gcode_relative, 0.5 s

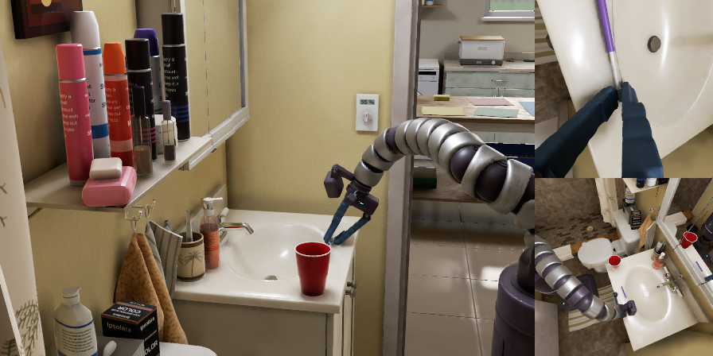R 580 -499 13, 46 2 -89, 89 4 46, 11. Camera 341 1406 800, 21 -93 -29, -98 -22 -2

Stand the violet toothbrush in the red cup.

G91 G1 X-1.8 Y0.0 Z-2.7 A0.0 B0.0 C0.0 S7.7
